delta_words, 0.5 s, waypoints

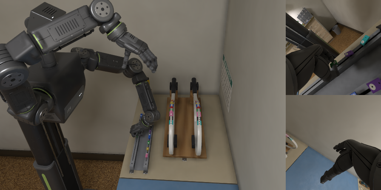R -41 375 720, 0 100 0, 98 0 -22, 81, tips 13 -10 103, 18 89 104, 3 90 105, -11 90 102, -24 88 86. L -120 1054 1125, -5 100 1, 99 5 -14, 2, tips 15 -28 90, 16 -48 91, 5 -37 56, -8 -33 51, -17 -33 46. Base. Camera 1097, -4 56 83, 100 8 0

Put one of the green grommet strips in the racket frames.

R right 0 tipaway 0 L right 16 up 85 near 4 tipaway 1 ccw 30 tipright 5 close 2t501495498i501505498m500499496r500500498l500499497 B500500500
